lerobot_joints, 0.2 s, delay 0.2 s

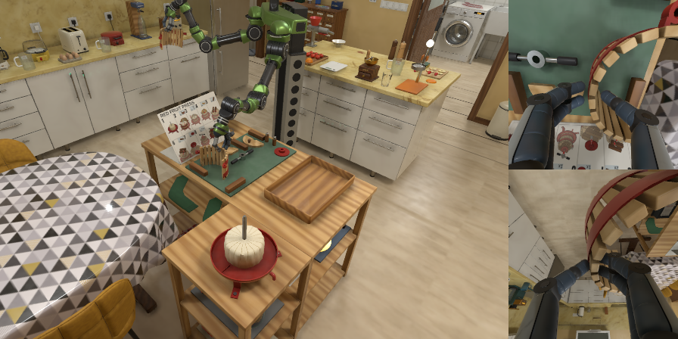R joints 21 67 91 -9 -110 -139, 697 -426 1230, 41 19 -89, -50 86 -4, 6, tips 0 -12 145, 12 10 146, -12 11 146. L joints 47 48 66 11 -76 164, 579 716 895, 0 0 -100, 87 49 0, 22, tips 0 20 145, 12 -20 146, -12 -20 146. Torso joints 490. Base. Camera 898 2132 1844, -27 -75 -60, -95 32 2
{"right_j1.pos": 21.1, "right_j2.pos": 67.4, "right_j3.pos": 91.3, "right_j4.pos": -9.3, "right_j5.pos": -110.0, "right_j6.pos": -139.0, "right_grip.pos": 5, "right_thumb_x.pos": 0.0, "right_thumb_y.pos": -12.2, "right_thumb_z.pos": 144.8, "right_index_x.pos": 11.5, "right_index_y.pos": 10.4, "right_index_z.pos": 145.6, "right_middle_x.pos": -11.5, "right_middle_y.pos": 11.2, "right_middle_z.pos": 146.1, "left_j1.pos": 46.7, "left_j2.pos": 48.5, "left_j3.pos": 66.3, "left_j4.pos": 11.5, "left_j5.pos": -76.3, "left_j6.pos": 163.8, "left_grip.pos": 18, "left_thumb_x.pos": 0.0, "left_thumb_y.pos": 19.6, "left_thumb_z.pos": 145.4, "left_index_x.pos": 11.5, "left_index_y.pos": -19.9, "left_index_z.pos": 146.3, "left_middle_x.pos": -11.5, "left_middle_y.pos": -19.9, "left_middle_z.pos": 146.3, "t1.pos": 489.9, "forward.pos": 0.0, "left.pos": 0.0, "turn_left.pos": 0.0}

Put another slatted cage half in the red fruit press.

{"right_j1.pos": 21.1, "right_j2.pos": 67.6, "right_j3.pos": 91.2, "right_j4.pos": -9.2, "right_j5.pos": -110.1, "right_j6.pos": -138.9, "right_grip.pos": 0, "right_thumb_x.pos": 0.0, "right_thumb_y.pos": 7.7, "right_thumb_z.pos": 136.1, "right_index_x.pos": 11.5, "right_index_y.pos": -11.7, "right_index_z.pos": 133.5, "right_middle_x.pos": -11.5, "right_middle_y.pos": -11.3, "right_middle_z.pos": 133.9, "left_j1.pos": 46.8, "left_j2.pos": 47.8, "left_j3.pos": 66.0, "left_j4.pos": 11.5, "left_j5.pos": -75.3, "left_j6.pos": 163.6, "left_grip.pos": 7, "left_thumb_x.pos": 0.0, "left_thumb_y.pos": 11.6, "left_thumb_z.pos": 145.5, "left_index_x.pos": 11.5, "left_index_y.pos": -13.7, "left_index_z.pos": 146.3, "left_middle_x.pos": -11.5, "left_middle_y.pos": -13.7, "left_middle_z.pos": 146.3, "t1.pos": 490.0, "forward.pos": -0.2, "left.pos": 0.2, "turn_left.pos": 0.0}
